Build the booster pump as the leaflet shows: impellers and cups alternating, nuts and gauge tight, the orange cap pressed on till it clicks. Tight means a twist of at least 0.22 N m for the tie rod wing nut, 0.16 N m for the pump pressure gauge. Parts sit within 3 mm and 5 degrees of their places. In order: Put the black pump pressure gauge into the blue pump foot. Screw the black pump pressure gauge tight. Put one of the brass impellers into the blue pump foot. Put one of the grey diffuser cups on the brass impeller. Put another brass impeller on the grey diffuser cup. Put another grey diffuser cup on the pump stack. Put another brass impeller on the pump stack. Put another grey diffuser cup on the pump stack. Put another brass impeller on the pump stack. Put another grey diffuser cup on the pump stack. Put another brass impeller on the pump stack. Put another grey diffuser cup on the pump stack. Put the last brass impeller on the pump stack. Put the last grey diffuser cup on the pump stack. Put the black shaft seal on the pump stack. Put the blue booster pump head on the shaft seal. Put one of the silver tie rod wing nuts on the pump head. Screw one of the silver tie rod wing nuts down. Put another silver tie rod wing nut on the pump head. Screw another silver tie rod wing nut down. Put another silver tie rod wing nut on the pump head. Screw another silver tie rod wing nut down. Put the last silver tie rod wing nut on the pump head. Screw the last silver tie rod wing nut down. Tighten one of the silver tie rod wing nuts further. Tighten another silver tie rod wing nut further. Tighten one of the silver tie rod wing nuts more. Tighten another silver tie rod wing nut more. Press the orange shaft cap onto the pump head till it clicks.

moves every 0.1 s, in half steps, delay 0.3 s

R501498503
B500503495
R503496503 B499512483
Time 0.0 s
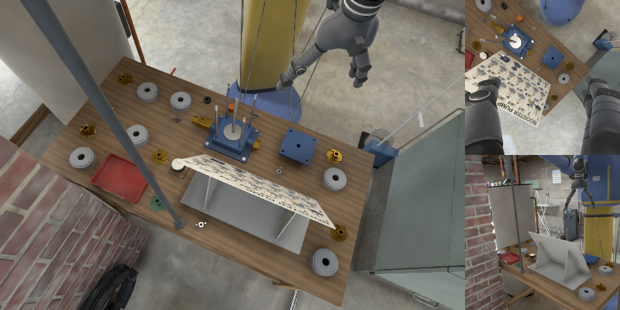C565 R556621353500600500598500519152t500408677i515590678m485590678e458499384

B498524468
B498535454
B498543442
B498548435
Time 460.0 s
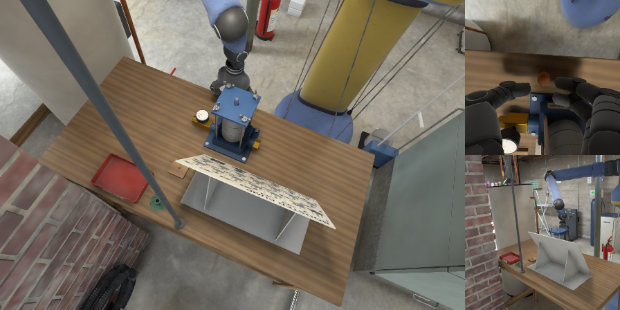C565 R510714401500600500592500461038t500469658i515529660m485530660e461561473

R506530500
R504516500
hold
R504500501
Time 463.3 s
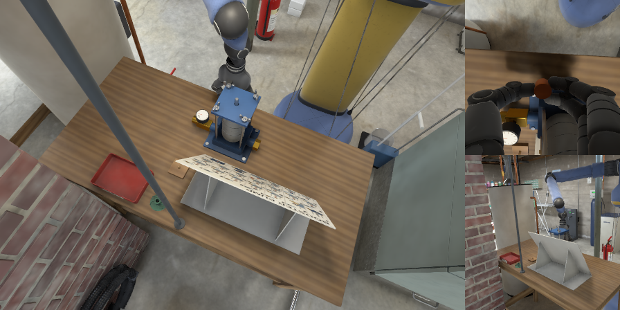C565 R511703400501600499592499460015t500478659i515519661m485513659e460561480

R504382484
R503388480501500496500e501456509
R503406465e502456490
R503428448
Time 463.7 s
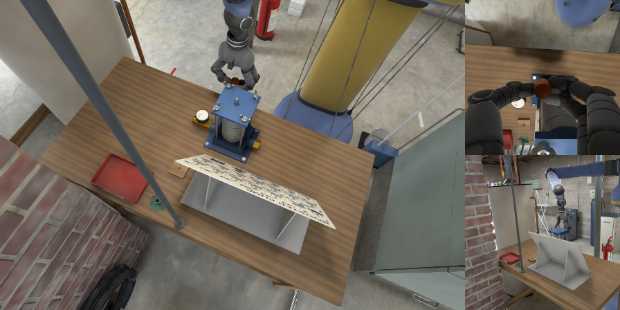C565 R511681397502600497592497460015t500478659i515519661m485513659e459553485

R503456430501500498500
R504478420
R504492420501500498500
R504502433i500486493m500497499e511496442
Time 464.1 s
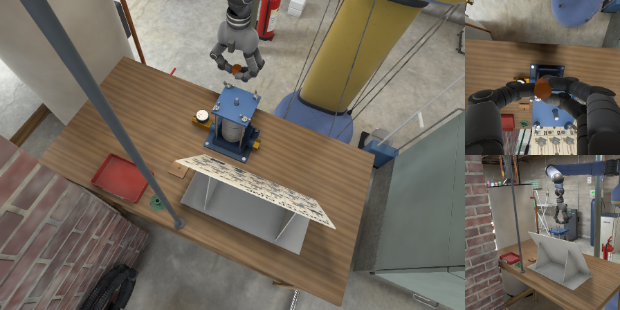C565 R511661390504600497592495460014t500478659i515519661m485511659e460544483

R504504455498500499500
R503500475
R504496491
hold
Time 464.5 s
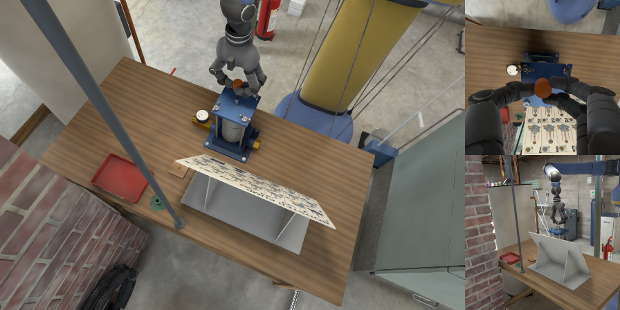C565 R511659373506600498591494460013t500479659i515519661m485510658e462542468

hold
hold
R502498501
hold
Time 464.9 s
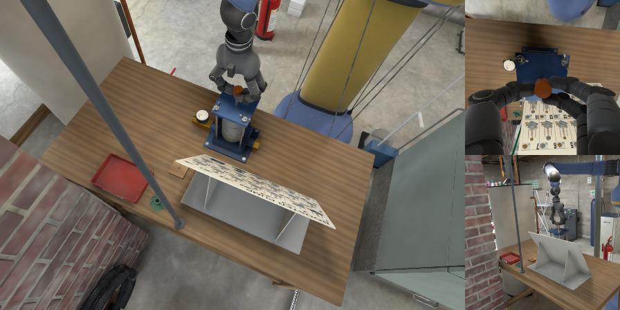C565 R511659369506600497591494460013t500479659i515519661m485510658e463542465

hold
R501498503
Ri500486492m500498500
hold
hold
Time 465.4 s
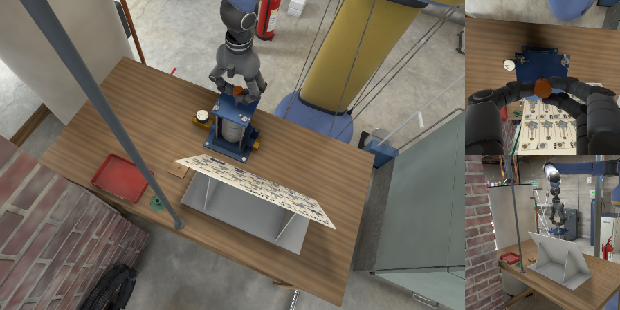C565 R511660369506600497591494460013t500479659i515519661m485510658e463542465

R504498500
R503502497
R501506496501500498500
R501508496
